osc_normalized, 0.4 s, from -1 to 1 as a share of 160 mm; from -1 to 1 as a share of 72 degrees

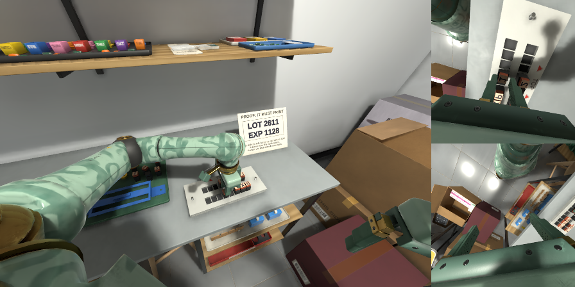R 329 -199 1057, -1 0 -100, 0 100 0, 110. L 448 134 868, 0 -1 -100, 70 71 0, 26. Base. Head 26 40. Camera 159 37 1343, 69 33 -64, 43 -90 0

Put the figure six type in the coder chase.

[0.000, 0.000, 0.000, 0.000, 0.000, 0.000, -1.00, -0.134, 0.334, 0.097, 0.000, -0.002, 0.091, 0.53, 0.000, 0.000, 0.000, 0.000, 0.000]
